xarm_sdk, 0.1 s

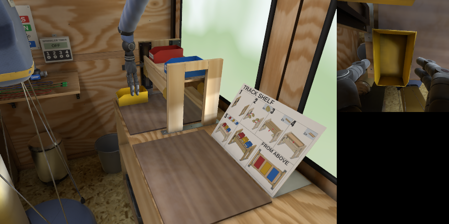R 671 198 99, 0 0 -100, -18 -98 0, 121, tips 0 -73 177, 15 71 179, -15 71 178. Base. Camera 173 -1077 661, 45 75 -48, 86 -51 0
arm.set_servo_cartesian([671.4, 197.8, 99.0, 179.8, 0.0, -10.3])
arm.set_gripper_position(678)
arm.move_thumb(0.0, -72.7, 176.9)
arm.move_index(15.2, 71.1, 178.6)
arm.move_middle(-15.2, 71.5, 177.8)
base.move(0.0, 0.0, 0.0)

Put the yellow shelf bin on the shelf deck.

arm.set_servo_cartesian([670.5, 198.0, 83.2, 180.0, -0.2, -10.3])
arm.set_gripper_position(625)
arm.move_thumb(0.0, -68.2, 176.0)
arm.move_index(15.2, 68.1, 177.6)
arm.move_middle(-15.2, 66.0, 177.8)
